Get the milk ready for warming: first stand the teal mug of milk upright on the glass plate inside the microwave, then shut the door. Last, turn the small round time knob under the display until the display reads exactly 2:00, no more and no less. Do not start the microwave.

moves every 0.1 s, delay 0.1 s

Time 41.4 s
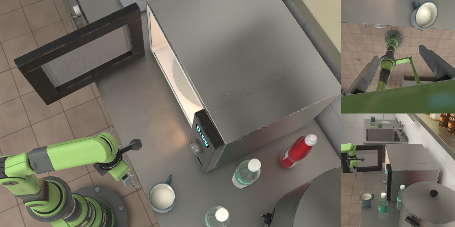C569 R457779314500600500570500428104

hold
R502502500500501498500
R505505500500502495500
R510510502501504491500
R514515503502506487500
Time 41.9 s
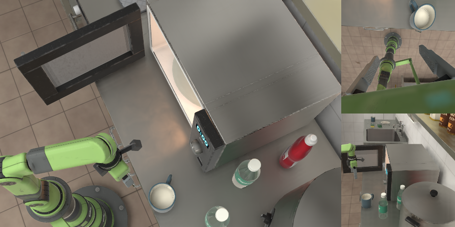C569 R459781314505600500568497427104

R517517503502508485500
R518518503503508483500
R518518503503508483500
R517517502503508483500
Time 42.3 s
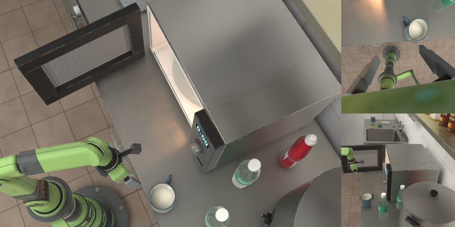C569 R466788315528596503557486419104

R517517502502507483500
R517517501503507483500
R517518501503508483500
R517517500503507483500
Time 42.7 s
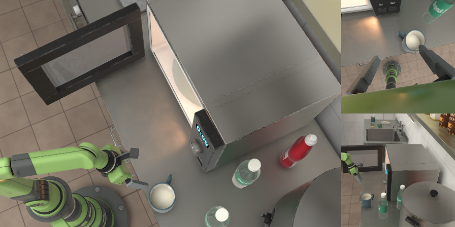C569 R473796316551586503542478412104

R517516498504506483500
R516515496505506483500
R515514494505506484500
R514510492505504486500
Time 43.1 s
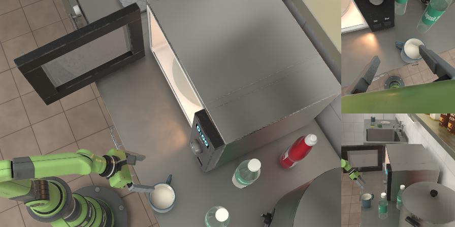C569 R481804316571571503528476407104

R514507490505504487500
R514506487507502487500
R514506485510500487500
R513503480512498488500
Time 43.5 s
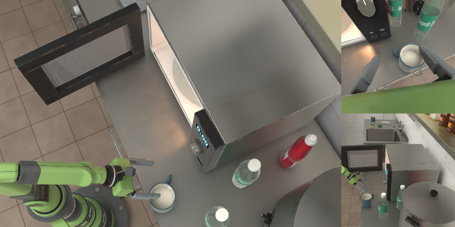C569 R487807311583555506520482404104

R510500479512496491500
R506500482512495494500
R505497485509496495500
R503497489506498497500
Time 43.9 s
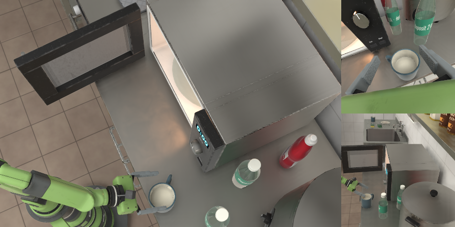C569 R491808303588543520524497403104

R502498494503499499500
hold
hold
hold
R501509500500501500500
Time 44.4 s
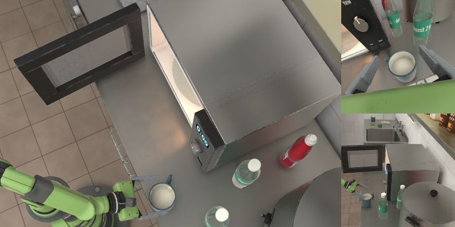C569 R492807300588541523525500403104

R503519500
R504527500500502500500
R504531500
R504529500
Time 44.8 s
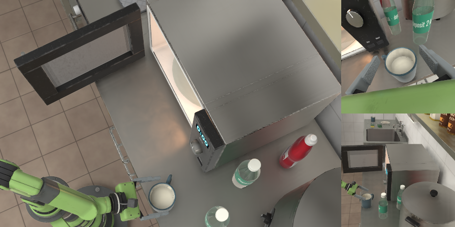C569 R493815300589541522524500403104

R504524500
R504520501
R503515501
R501509501
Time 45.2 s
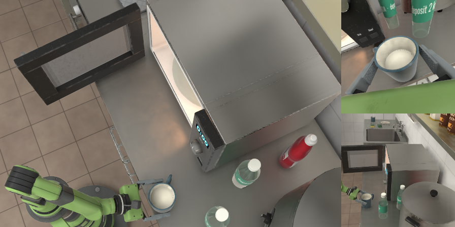C569 R495826301589541521523500403104

hold
hold
R500500500500501500472
hold
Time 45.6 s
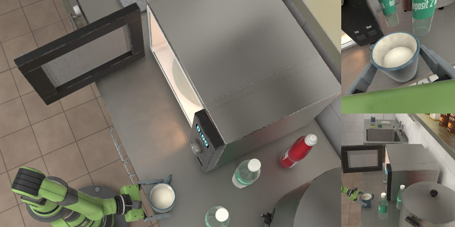C569 R495828301589541521523500403104

R500500500500500500500
hold
hold
hold
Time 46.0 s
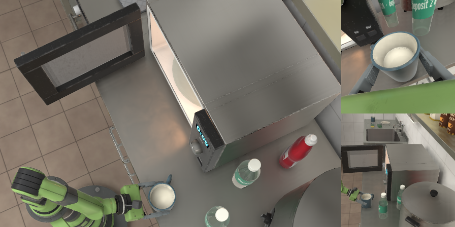C569 R495828301589541521523500403089

hold
hold
hold
hold
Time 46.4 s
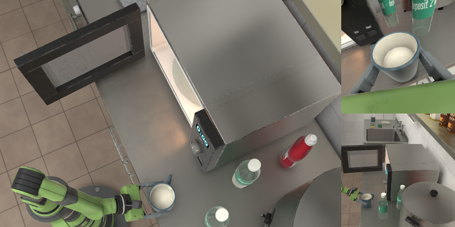C569 R495828301589541521523500403089

R500493501
R501487504500499500500
R503484515500497499500
R503485527500495499500
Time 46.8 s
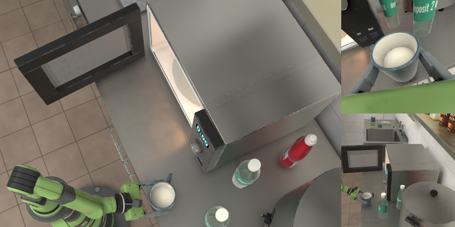C569 R495825302589541521524500403089

R504486538500494499500
R505487543500493499500
R504490536500494499500
R503493526500496499500
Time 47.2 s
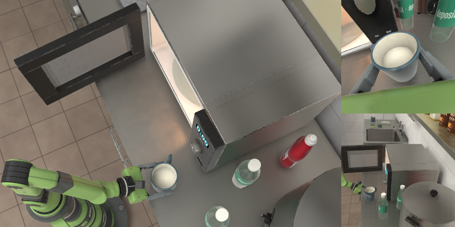C569 R496820319587541529532500405089

R501496514
R500498504501499500500
hold
hold
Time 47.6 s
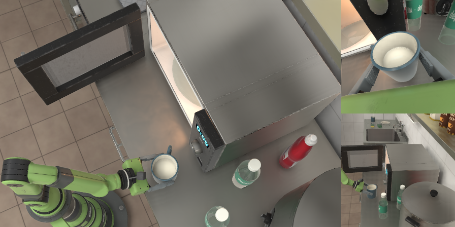C569 R497818324586541532534500406089

R501497511500497499500
R503494524500494499500
R504491538500491500500
R505489549500489500500
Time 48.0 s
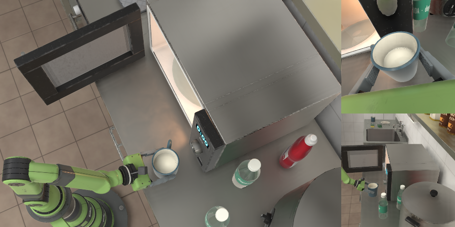C569 R497817331584541537540500408089

R507488554500488499500
R509488554500488499500
R512488554501488500500
R516489553501488500500
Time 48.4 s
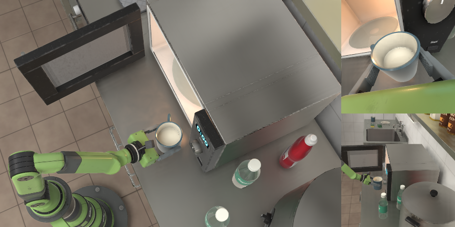C569 R500812354576541551555500417089

R522491551500489499500
R527493548500491499500
R530495545501492500500
R532497543501493500500
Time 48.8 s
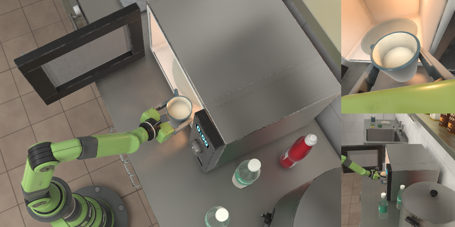C569 R509809377567541562568500426089

R534498542500494500500
R536498542500495500500
R535497541501496499500
R534497541501497499500
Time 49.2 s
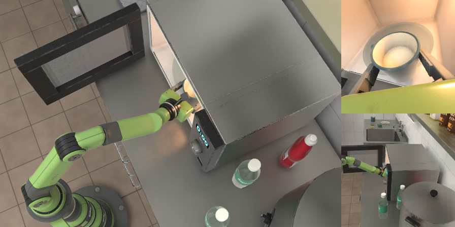C569 R523809396561541567574500433089

R533498541501498500500
R530498538501499500500
R526499537
R522501532
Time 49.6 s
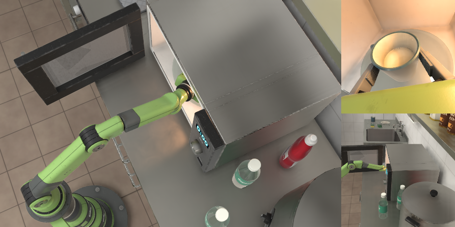C569 R535809414559541570576500435089

R516504524
R511506513
R506507506
R502508501
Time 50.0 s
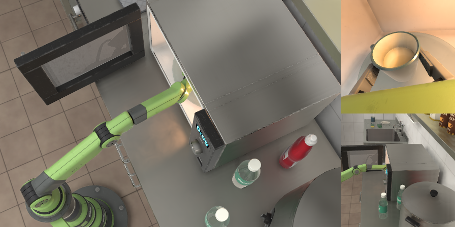C569 R541812424559541570576500435089

R500505500
R500502499
hold
hold
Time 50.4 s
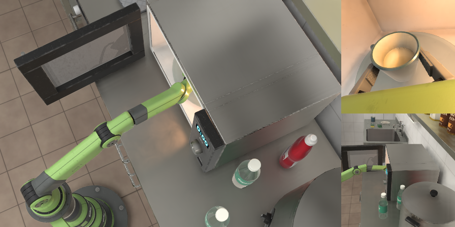C569 R541813424560540570576500435089

R500502500499500500515
R500501500
hold
hold
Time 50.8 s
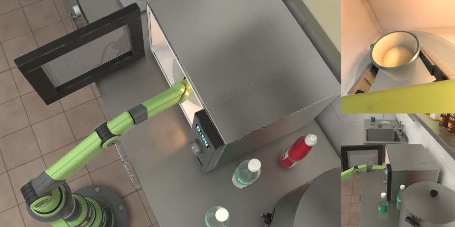C569 R541813424560541569576500435101

R501499500
hold
R500500500
hold
hold
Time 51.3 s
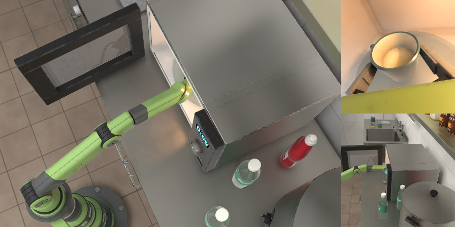C569 R541813424560540569576500435104

R494496494
R488492487
R482487480
R475485476
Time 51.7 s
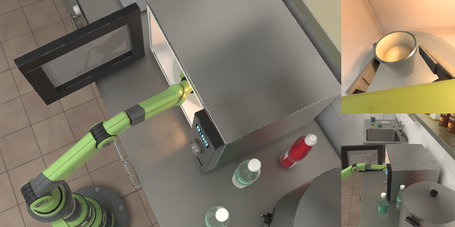C569 R538811420560540569576500435104

R468482481501502499500
R464482490501504499500
R457481497500504498500
R453479501500504498460
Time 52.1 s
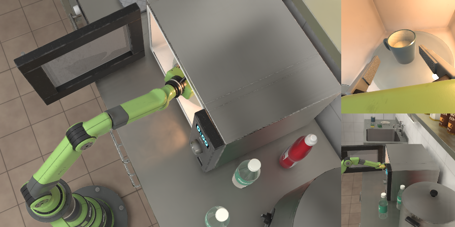C569 R524802413563538568573500432104

R451479503500505499460
R452479504499505499460
R451477505499504500460
R452477505499503501460
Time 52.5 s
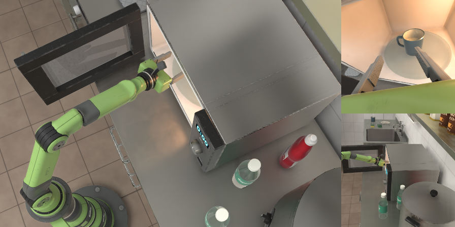C569 R503792413569537563568498427074

R454476505498503502460
R454475505497502503460
R454474505497501504462
R455472505497501504500
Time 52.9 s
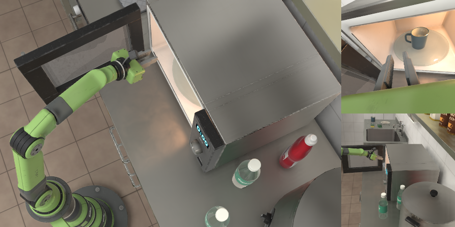C569 R482781414570541559565498424017

R455471505496500505500
R455471504496500506500
R456472503496500507500
R455472504496499507500
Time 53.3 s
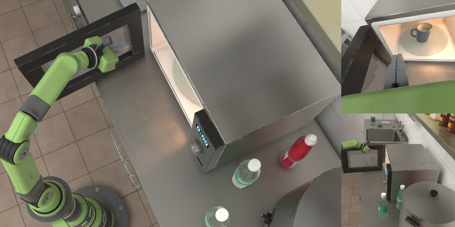C569 R462769415567550556565499424000

R454474506496499507500
R452477507496499507500
R451482509496499507500
R450488512496500508500
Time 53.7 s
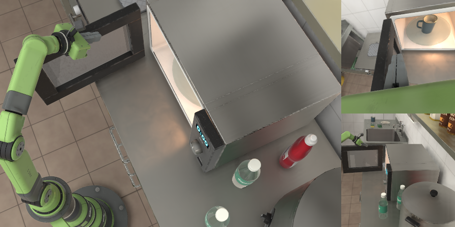C569 R441758417560560553566501425000

R448494513496500508500
R448501512496501508500
R448509509494501508500
R448518506493501509500
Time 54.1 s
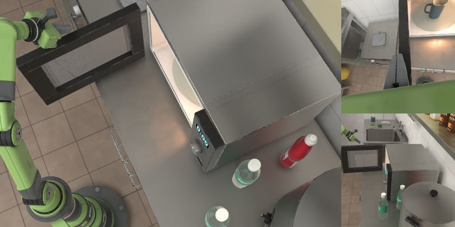C569 R417756421552570549566503425000

R454526499492503509500
R459531493491503509500
R470528491492502508500
R481520491494502506500
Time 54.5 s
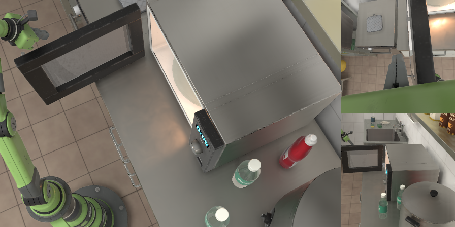C569 R398767419544581537563501422000

R491510495
hold
R500500500499500500500
hold
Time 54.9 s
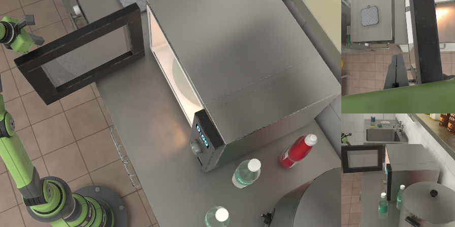C569 R394771417542584533562500421000

hold
R505501492
R509501484
R513499476
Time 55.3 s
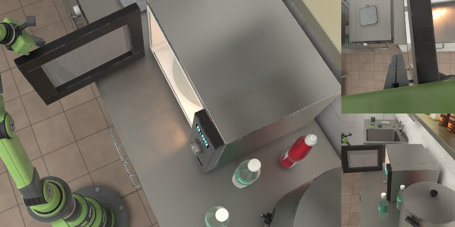C569 R396771415542585533562500421000

R517499470500501500500
R523499463500502500500
R528500459500503500500
R532500459500503500500
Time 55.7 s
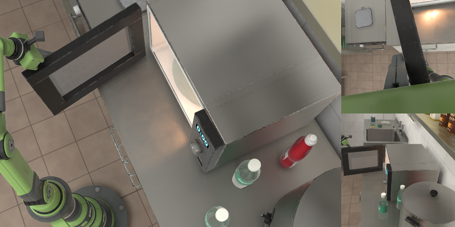C569 R405771401543585532560500420000

R535500461500503499500
R538500463500503499500
R540500466500503499500
R543499469500503499500
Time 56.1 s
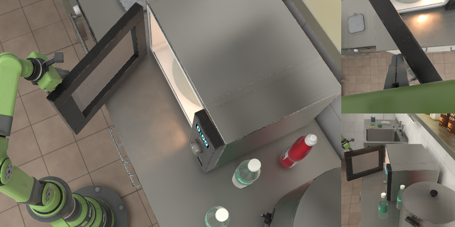C569 R422771385544584531557500418000

R545499472500503499500
R546500476500503499500
R547500479501503499500
R550500482500503499500
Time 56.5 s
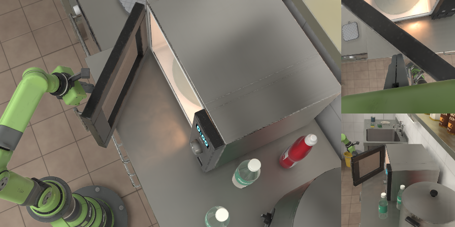C569 R442771374546583530553500415000

R551500486500503498500
R552500489500503498500
R550499493500503499500
R548500497500503499500
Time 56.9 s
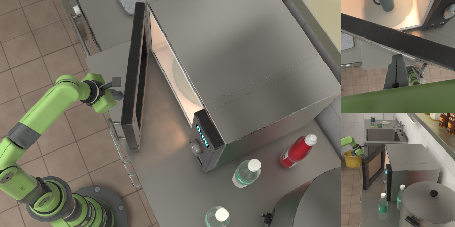C569 R464771369549583528550500413000

R545500500501503498500
R540500502
R536500503500502499500
R533500505500502499500
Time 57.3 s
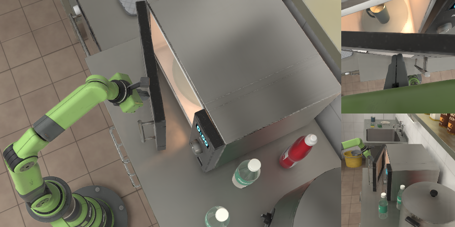C569 R483771370551582527547500412000

R529499506500502499500
R526499506
R523500506500501499500
R519500505501501499500
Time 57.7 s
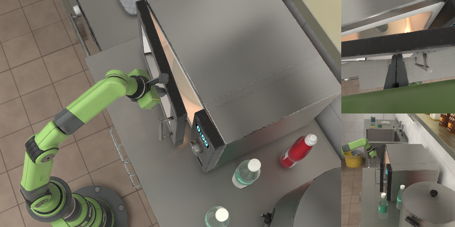C569 R495771373552582526545500411000

R515500505
R513500505
R513500505500501499500
R514500505
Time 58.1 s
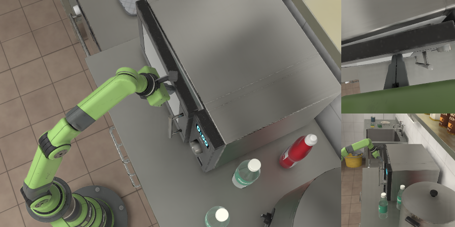C569 R501771375552581526544501410000

R515500506
hold
R508500503
hold
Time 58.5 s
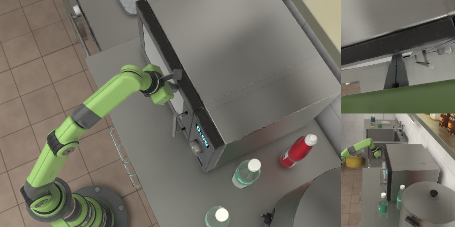C569 R503771376552582525543501410000

hold
R499500499
R492500496501499498540
R486501496503498500540
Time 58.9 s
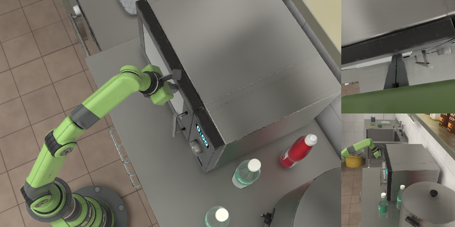C569 R503771376553581526543500410000

R486501497506496500540
R487502500511493499540
R488503503514491499540
R488503503516491499540
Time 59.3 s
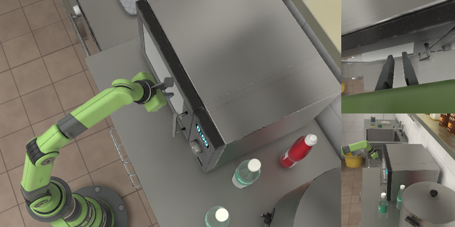C569 R497772375551577540550511414028

R487504502517491498532
R485506499517493497500
R482509495517495496500
R482513486517499495500
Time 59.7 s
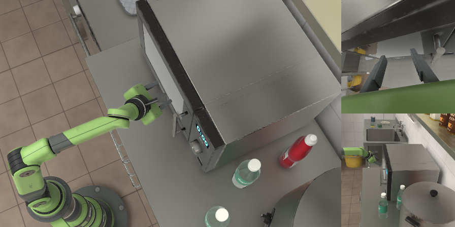C569 R491774375547562563561529426067

R484516476516504494500
R491518468514507493500
R501519463513510492500
R512519461512512492500
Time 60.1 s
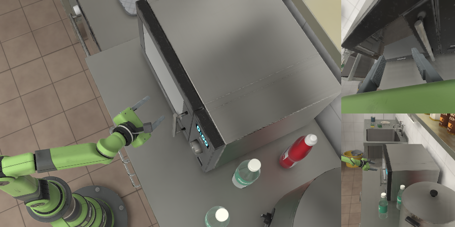C569 R486781363556541572559540430067

R520519461510513492500
R526518462509513491500
R529516464509514491500
R531515467509515490500
